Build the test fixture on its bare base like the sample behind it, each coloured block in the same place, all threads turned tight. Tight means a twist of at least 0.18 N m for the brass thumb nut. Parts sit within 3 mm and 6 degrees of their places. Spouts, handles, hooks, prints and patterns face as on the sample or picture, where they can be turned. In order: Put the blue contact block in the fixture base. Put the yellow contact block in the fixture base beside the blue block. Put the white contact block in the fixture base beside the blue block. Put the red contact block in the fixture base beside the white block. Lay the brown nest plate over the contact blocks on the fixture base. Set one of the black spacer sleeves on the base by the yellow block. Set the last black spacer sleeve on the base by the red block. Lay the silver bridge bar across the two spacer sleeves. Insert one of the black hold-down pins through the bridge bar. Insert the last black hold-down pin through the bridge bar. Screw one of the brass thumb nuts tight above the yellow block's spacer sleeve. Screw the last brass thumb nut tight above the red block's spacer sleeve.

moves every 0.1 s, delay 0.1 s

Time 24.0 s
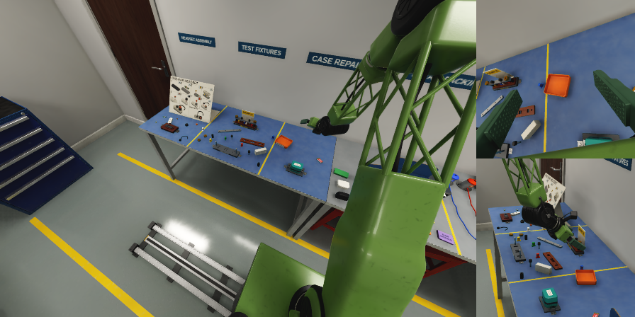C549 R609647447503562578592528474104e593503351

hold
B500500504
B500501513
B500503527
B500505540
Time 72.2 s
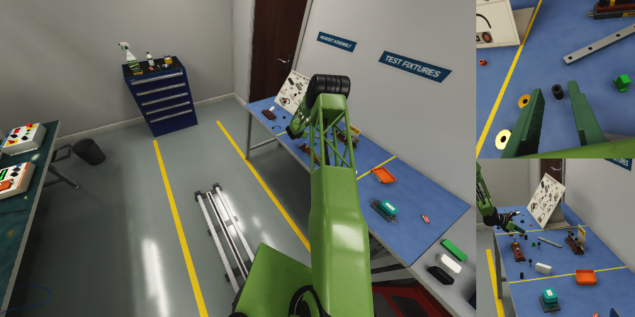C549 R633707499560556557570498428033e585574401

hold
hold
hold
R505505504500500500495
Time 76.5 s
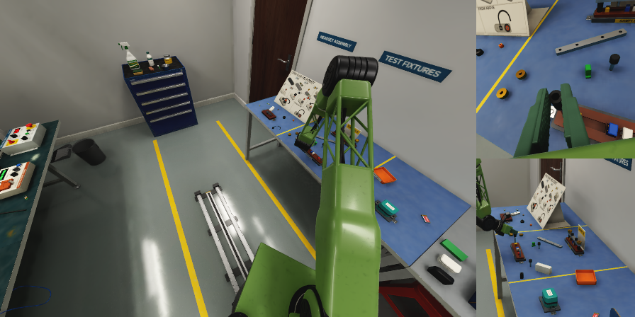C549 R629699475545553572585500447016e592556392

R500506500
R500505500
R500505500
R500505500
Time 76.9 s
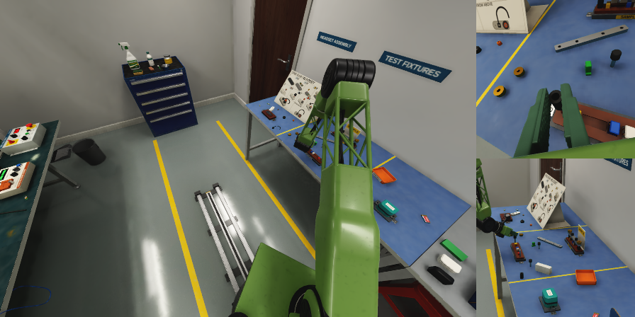C549 R629701475545553572585500447016e593558393

R500506500
R500506500
R500506500
R500506500
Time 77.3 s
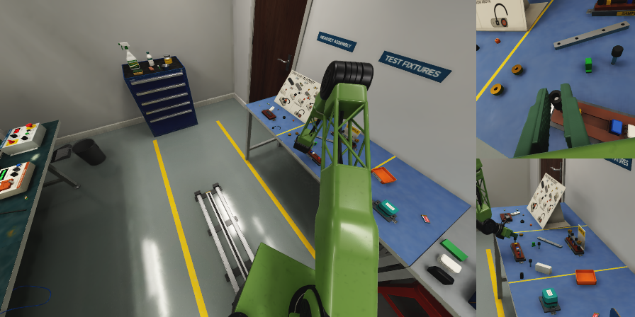C549 R629704475545553572585500447016e593560394

R500506500
R500506500
R500505500
R500506500
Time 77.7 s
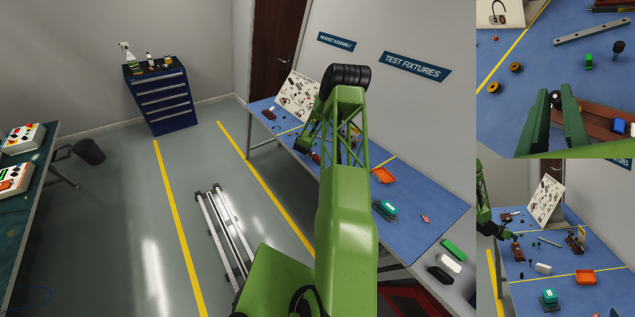C549 R629706475545553572585500447016e593563395

R500506500
R500506500
R500506500
R500506500
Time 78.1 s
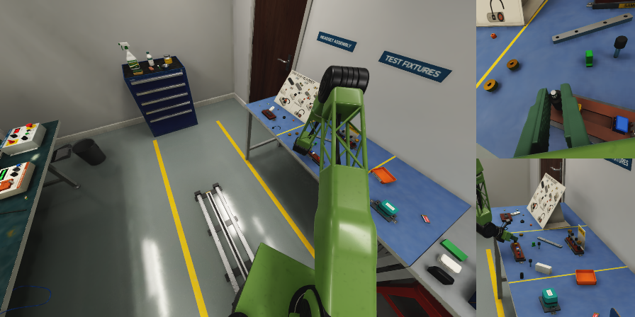C549 R629709475545553572585500447016e593565396

hold
hold
hold
hold
R500501500500500500510
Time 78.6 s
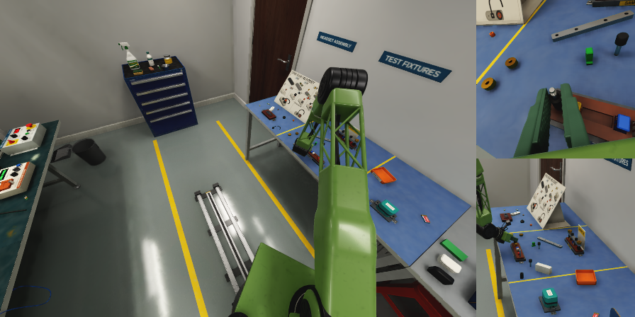C549 R629710475545553572585500447016e593566397

R500501500500500500506
hold
hold
hold
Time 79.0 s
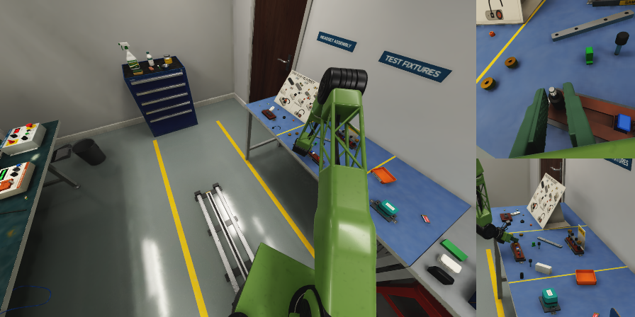C549 R629710475545553572585500447022e593566397

hold
R500489500
R501477498
R503465490499503500500
R507460480499506501511
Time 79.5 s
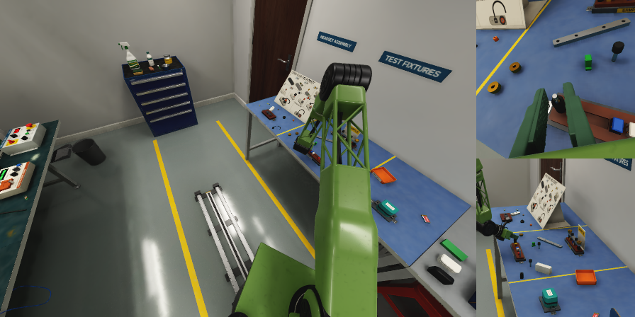C548 R629704474545553572585500447022e593562395

R511466466499508501500
R516477454498508501500
R518490448498509501500
R519496445499510501500
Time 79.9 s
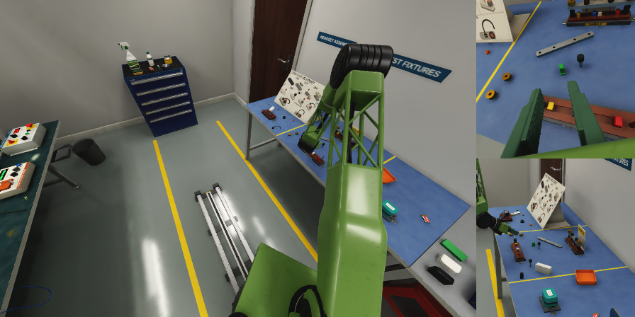C549 R634691459552555565578500438033e594547387

R519503445499510501500
R519506445498509501500
R519509445498509501500
R520512445499510501500
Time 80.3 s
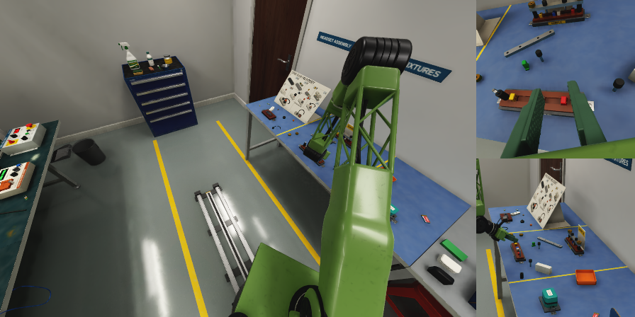C549 R643692435559557557569500428033e599542383

R520515446499510501500
R519517447498510502500
R520518447498509502500
R520519449499509501500
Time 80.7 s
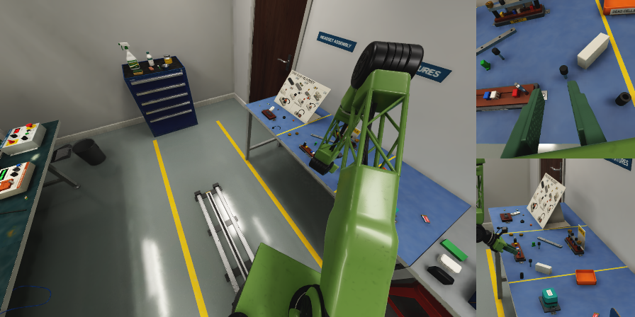C549 R651698412565560547558500419033e608544382

R519520454499509501500
R517519461499508501500
R515517472499505501500
R512515482
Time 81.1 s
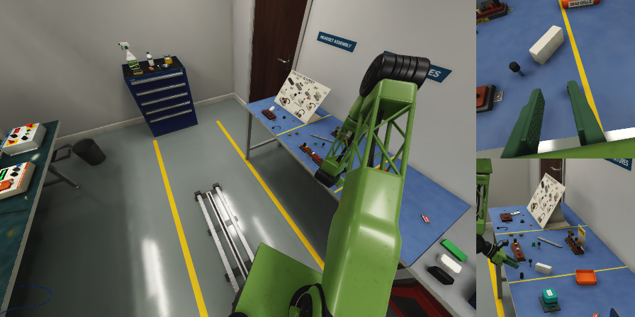C548 R659706393569561538548500413033e619552382

R506508492500501500500
hold
R500500500
hold
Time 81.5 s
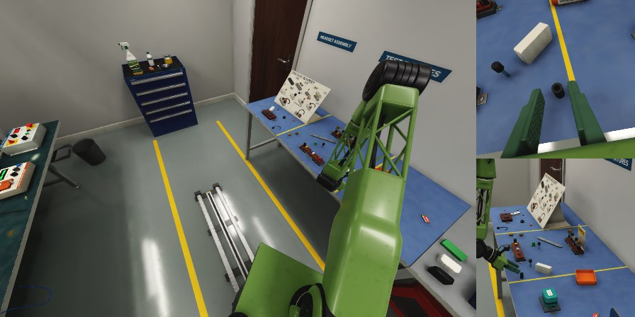C549 R661709390569561538547500412033e624556382

R501501500500500500495
R505507503
R510513505499500500493
R511515506
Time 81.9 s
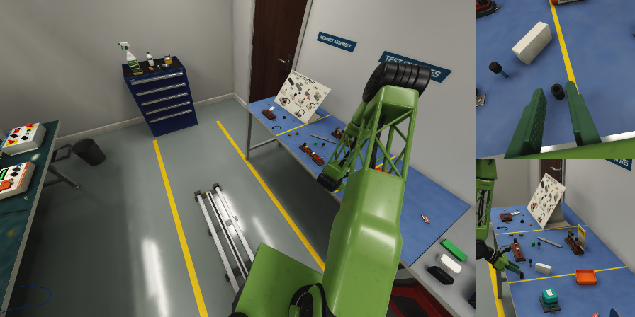C548 R663711391569562537547500412026e625557382

R509511505
R506508503
R504505502
R501502501
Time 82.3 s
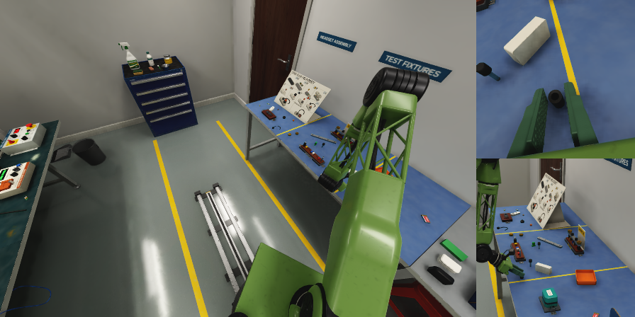C549 R666716393569562537547499412025e628562383

hold
R500500500501500500476
hold
R500500500500500500500
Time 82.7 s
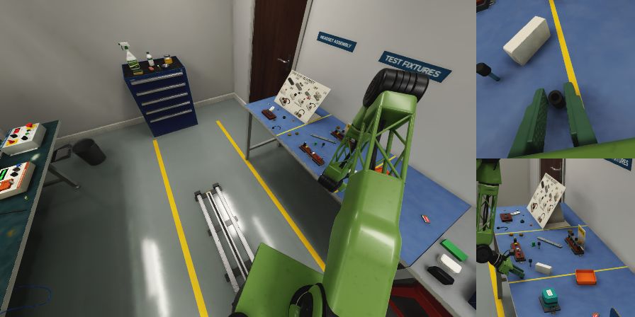C549 R666716393569561537547500412020e629563383

hold
hold
hold
hold
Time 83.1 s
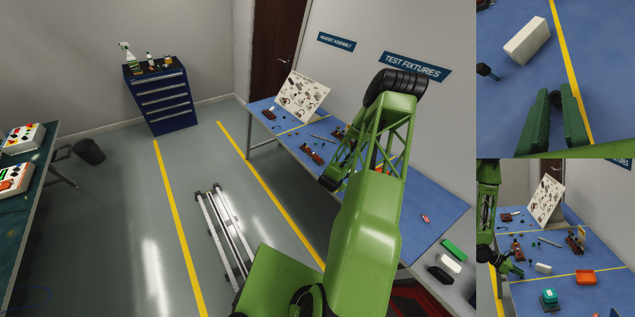C549 R666716393569562537547500412016e629563383

hold
R499489503500501500500
R498478508500503500500
R493472520500508500500
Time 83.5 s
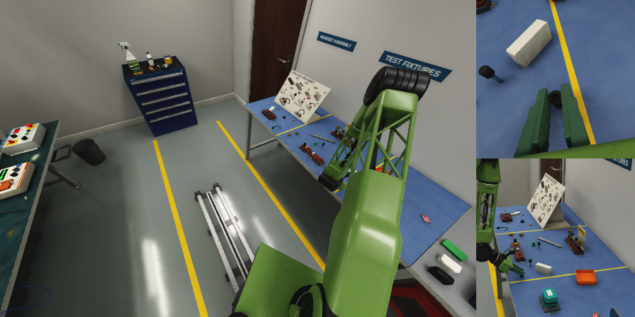C549 R666713394570561537546500411016e628561382

R488474532500513500500
R484476540499516500500
R483478543499517500500
R483482544500516500500
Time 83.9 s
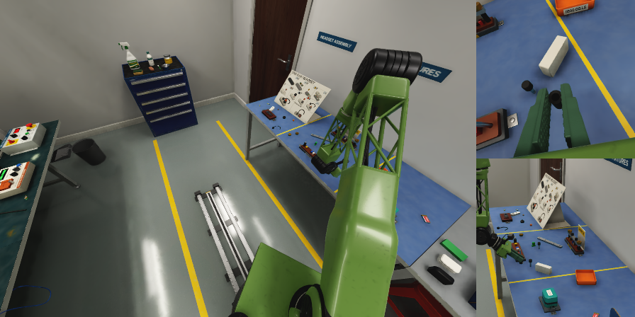C548 R661702408576562522528500404016e612549383

R483484545500516500500
R484488542500515500500
R484493539500514500500
R487500531501510500500
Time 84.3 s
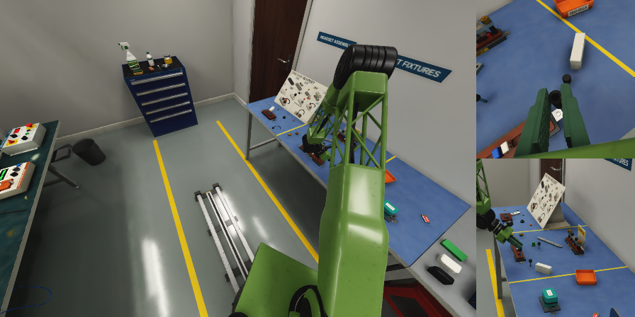C549 R654696426578562504506500400016e597547386

R492505521501507500500
R496505511
hold
hold
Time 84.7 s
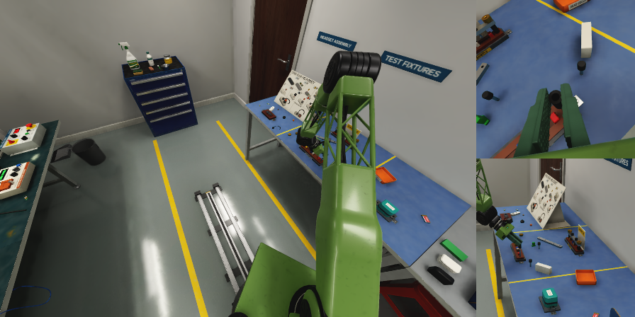C549 R650697434579562498497500400016e591552390

hold
hold
hold
R501501500
R501503500499500499500
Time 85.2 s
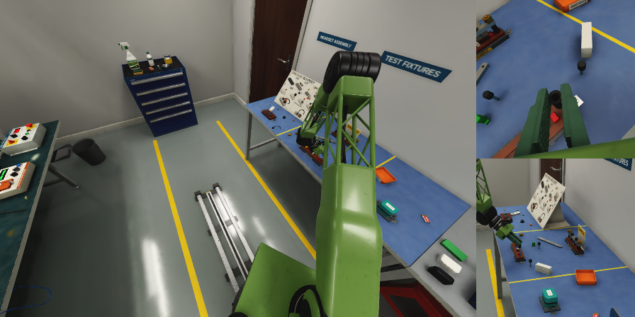C549 R650697434579562498497500400016e591552390

R501504500
R500505500
R500505500
R500506500
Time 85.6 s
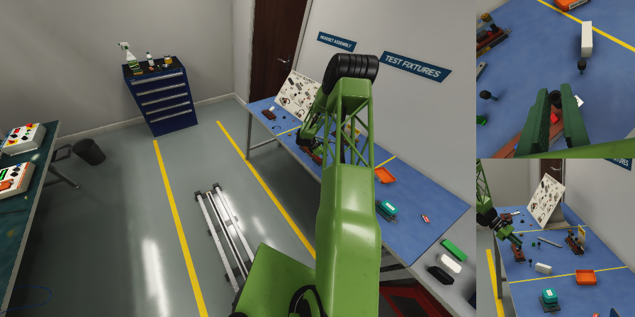C548 R651699434579561497497500400016e591554391

R500506500
R500506500
R500506500
R500506500
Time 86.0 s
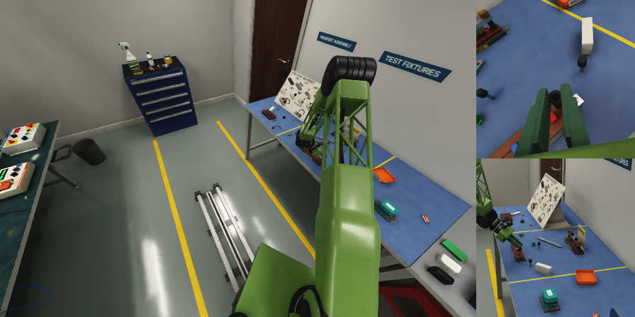C549 R651702434579561497497500400016e592556392

R500506500
R500506500
R500506500
R500505500
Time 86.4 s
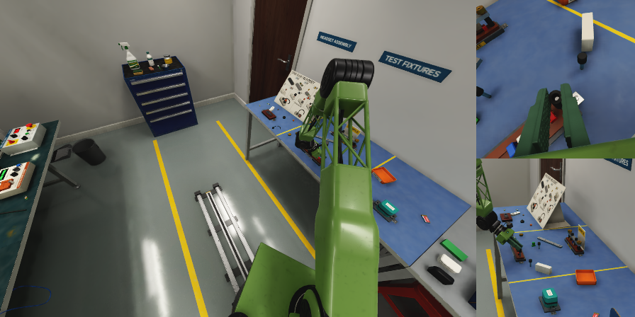C549 R651704434579561497497499400016e592558393

R500505500
R500506500
R500506500
R500506500
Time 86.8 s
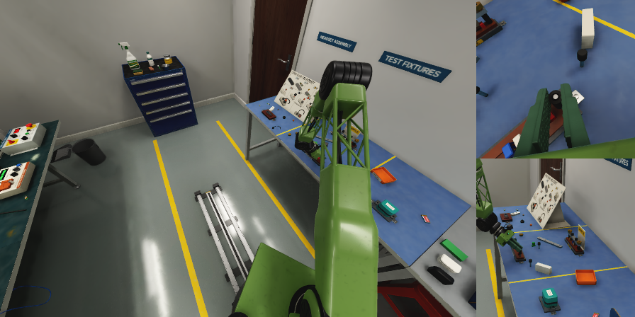C549 R651707434579561497497499400016e592560394

R500506500
R500506500
R500506500
R500505500
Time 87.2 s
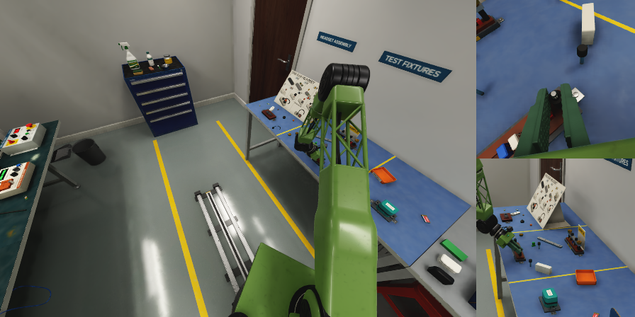C549 R651709434579561497497499400016e592563395

R500505500
hold
hold
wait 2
R500500500500501500510
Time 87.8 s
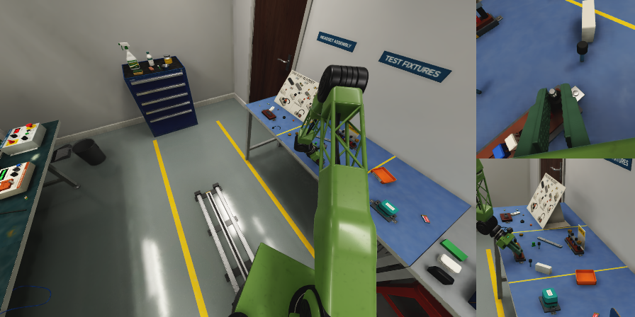C549 R651711434579561498497500400016e592564396

R500500500500501500506
hold
hold
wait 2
R500490500
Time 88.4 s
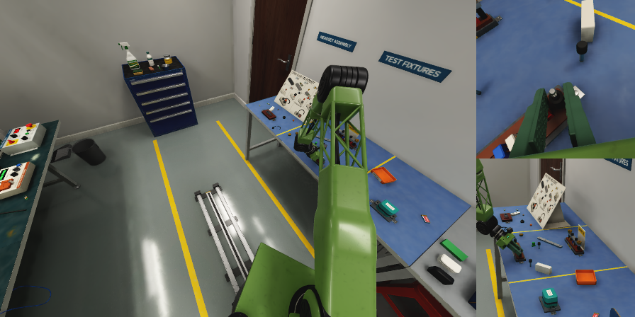C549 R651711434579561497496500400022e592564396

R500480501500498501500
R501475504499494506500
R502476508498488510516
R505479514498483514500
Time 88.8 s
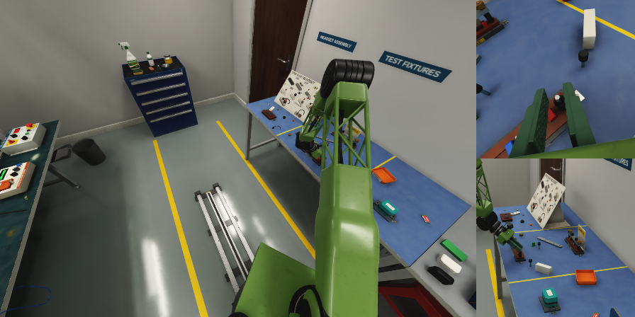C548 R651704435577564500500499400022e593557392

R506484519498479516500
R508490525498476516500
R509494529498473516500
R509497530499472515500
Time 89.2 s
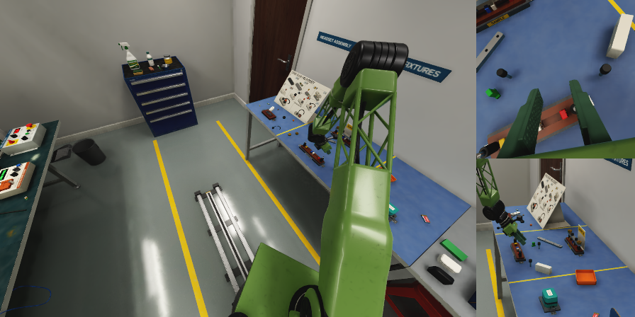C548 R653697443559579517530498405038e602544383

R510500530501471513500
R509503530502470512500
R508504529502470511500
R508504528502471509500
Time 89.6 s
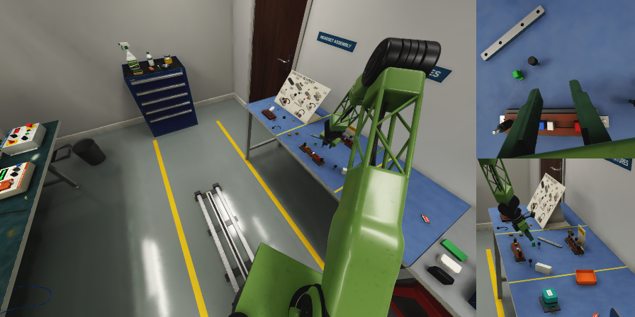C549 R657696456532588536566507425038e615542377

R508504528503472508500
R509505529505471507500
R509506528507470507500
R508507527507470505500
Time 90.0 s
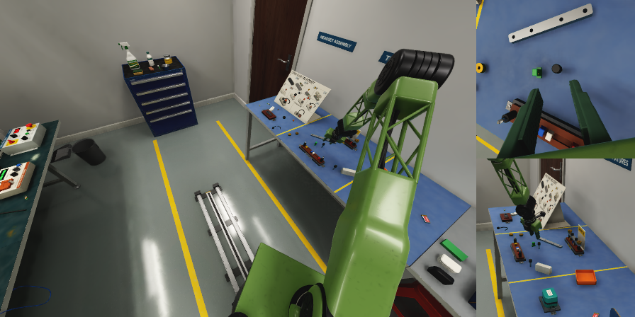C548 R660698467503588547590518460038e628549376

R507507526508470504500
R507508526509470503500
R507509525510470503500
R507509524511470502500
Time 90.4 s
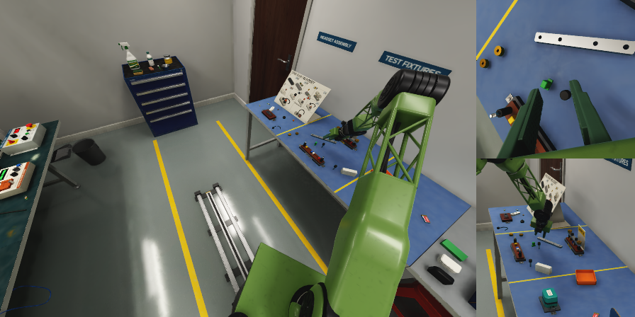C549 R663701478476582551597526504038e640563378

R506510523511470501500
R506510522512471500500
R506511521512472499500
R505510520512473498500
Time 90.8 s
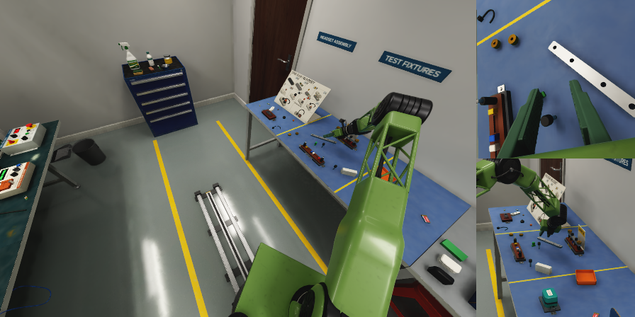C549 R666705487453574547584522549038e648585381

R504510519512474497500
R502510516512478497500
R501510514510483497500
R500509512507488498500
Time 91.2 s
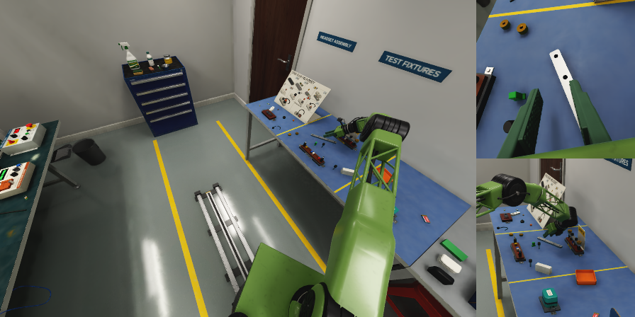C549 R668709495439569538560508580038e652609385

R499509510505492498500
R499507506
hold
R500500500501500500500
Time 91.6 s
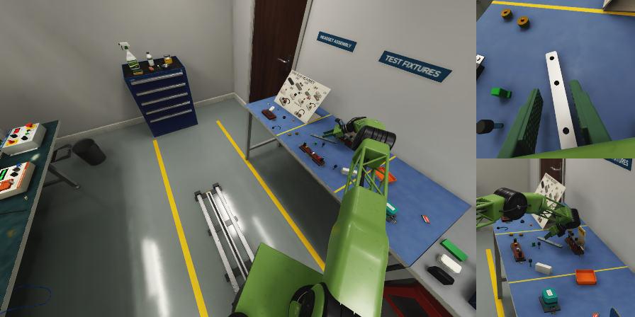C549 R667712499436569535549501587038e652623386

hold
hold
R496507503500500500495
R491514505500500500491
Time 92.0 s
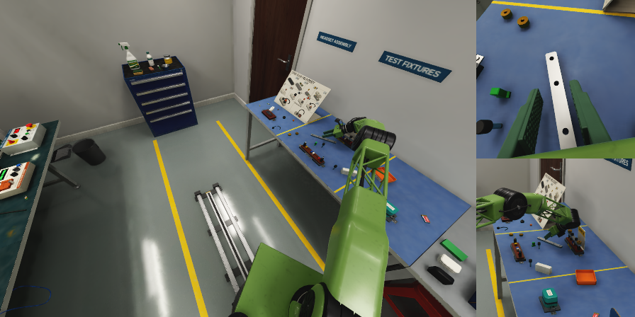C549 R667712499436568536549500587038e652623386

R490517506
R492513505
R495509503
R497506502
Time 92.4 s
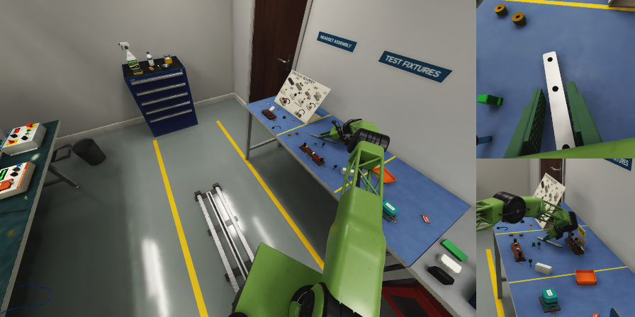C549 R664718501436568536549500587029e650628388

hold
hold
R500500500500500500471
hold
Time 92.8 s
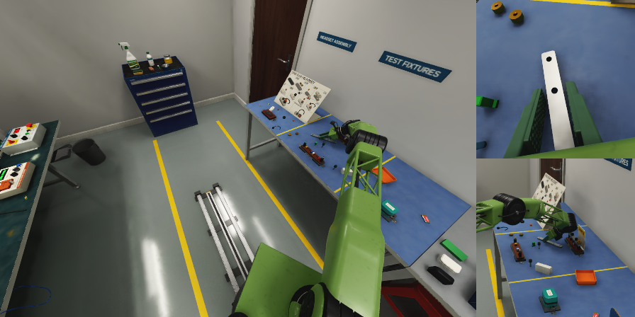C549 R663719502436568536549500587029e649630388

hold
hold
hold
hold
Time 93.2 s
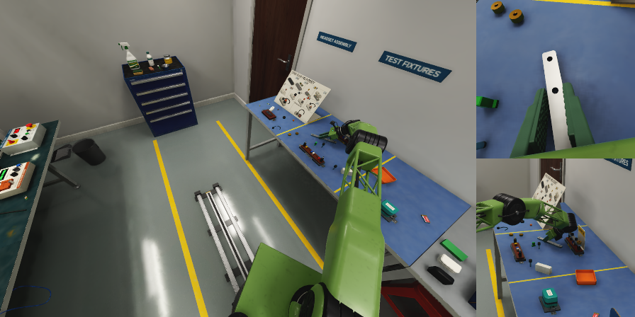C549 R663720502436568536549500587021e649630388

hold
hold
R498490498500501500500
R496480496500502500500
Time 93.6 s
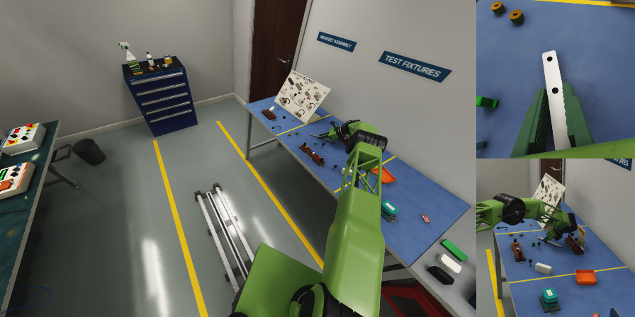C549 R663719502436568536549500587020e649630388

R492477490500504500500
R489484485500506500500
R486486483499508500500
R484485480499509500500
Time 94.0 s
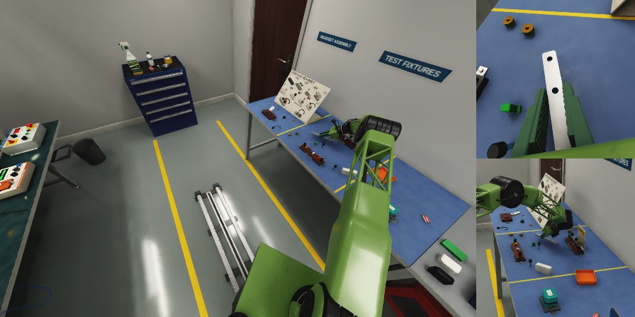C549 R659711497439568541555500583020e648610387

R480485476499510500500
R478484473500511499500
R474484469500512499500
R472486466499513500500
